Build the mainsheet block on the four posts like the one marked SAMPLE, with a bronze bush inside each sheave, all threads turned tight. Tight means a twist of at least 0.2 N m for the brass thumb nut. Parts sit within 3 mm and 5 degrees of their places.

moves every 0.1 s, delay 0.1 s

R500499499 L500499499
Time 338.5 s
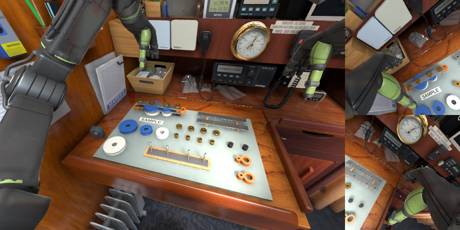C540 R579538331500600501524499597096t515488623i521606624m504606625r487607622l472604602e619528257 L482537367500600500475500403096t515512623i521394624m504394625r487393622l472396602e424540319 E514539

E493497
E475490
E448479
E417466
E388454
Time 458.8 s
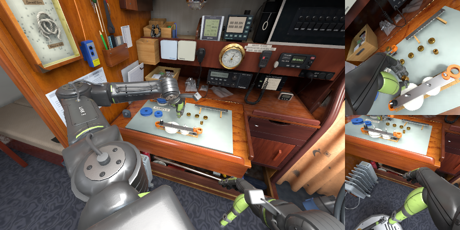C539 R540616292449586505529511595096t515488623i521606624m504606625r487607622l472604602e558626211 L507608384501600501470501405007t516463624i524441625m507442625r490457556l478458551e424556335 E559538

L485508492t499491497i499505498m499504498
L494506496
hold
hold
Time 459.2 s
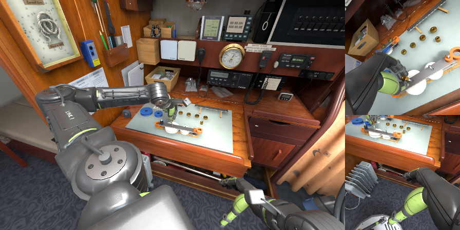C539 R540616292449586506529511595096t515488623i521606624m504606625r487607622l472604602e558626211 L501611381501600500470501405007t515463624i524441625m506442625r490457556l478458551e420556332 E559538

hold
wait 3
L501499500
hold
hold
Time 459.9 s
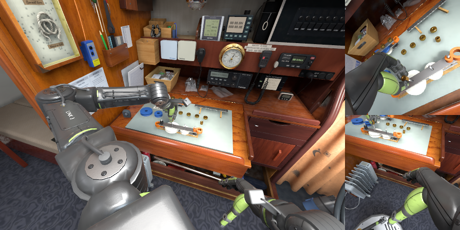C539 R540616292449586505529511595096t515488623i521606624m504606625r487607622l472604602e558626211 L501611382501600500470500405007t515463624i524441625m506442625r490457556l478458551e421556332 E559538

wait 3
L501501499
L501503499
L500504499
L500505500
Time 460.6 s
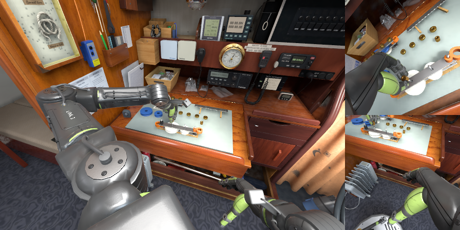C539 R540616292449586505529511595096t515488623i521606624m504606625r487607622l472604602e558626211 L501613381501600500470501405007t515463624i524441625m506442625r490457556l478458551e421556332 E559538

L500505500
L501504499
L501504499
L501505499
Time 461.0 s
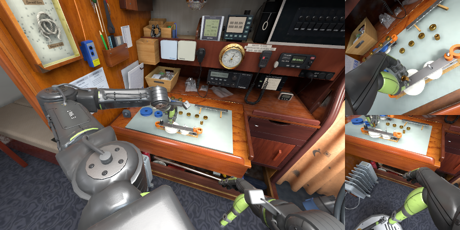C539 R540616292449586505529511595096t515488623i521606624m504606625r487607622l472604602e558626211 L501615382501600500470500405007t515463624i524441625m506442625r490457556l478458551e421556332 E559538

L500505499
L500504499
L501504499
L501504499t498491498i499505499
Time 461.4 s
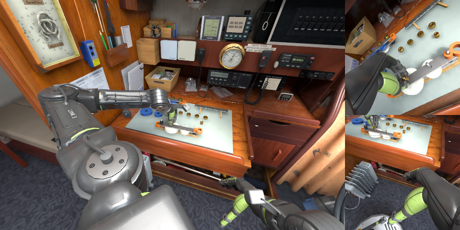C539 R540616292449586505529511595096t515488623i521606624m504606625r487607622l472604602e558626211 L501618382501600500470500405007t515463624i524441625m506442625r490457556l478458551e421556333 E559538

L501504499
L500504499
L500503499
hold
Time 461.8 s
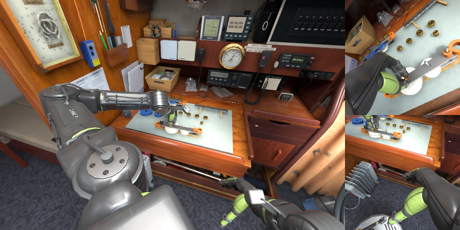C539 R540616292449586505529511595096t515488623i521606624m504606625r487607622l472604602e558626211 L501620382501600500470500405007t514463625i524441625m506441625r490457556l478458551e422556333 E559538

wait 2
Lt500496498i500502499m500502499
Lt501500500i500501500m500501500
Lt500502500i500498500m500498500
Lt500504500i500496500m500496500
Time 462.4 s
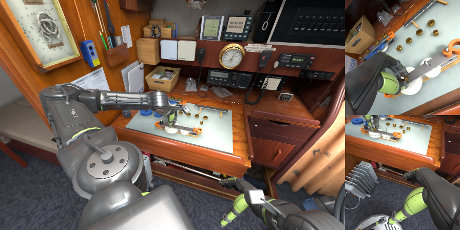C539 R540616292449586505529511595096t515488623i521606624m504606625r487607622l472604602e558626211 L501620382501600500470500405009t515465625i524440626m506441625r490457556l478458551e422556333 E559538

Lt500510500i500491500m500490500r500501502l500501501
Lt500508500m500492500r501504503l501503503
Li500497500m500497500r500501505l501502505
Lr500501504
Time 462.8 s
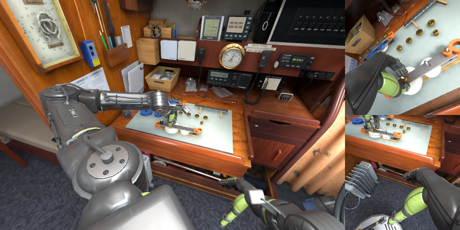C539 R540616292449586505529511595096t515488623i521606624m504606625r487607622l472604602e558626211 L501620382501600500470500405026t514473625i524432626m506432625r490459558l478460553e422556333 E559538

Lt501500500r500500507l500500502
Lr500501505l500500502
L501494499m501500500
L501484499t500499499r500500502
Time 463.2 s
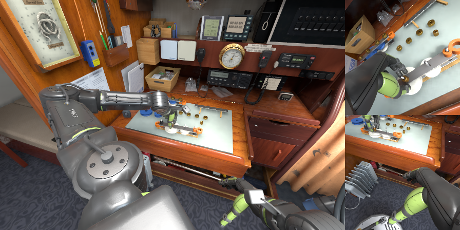C539 R540616292449586505529511595096t515488623i521606624m504606625r487607622l472604602e558626211 L501620381501600500470500405025t515473625i524433626m506434625r490460565l478461557e422556333 E559538

L508475502r500500501l500500502
L522472506
L538478509
L549489512l501500501
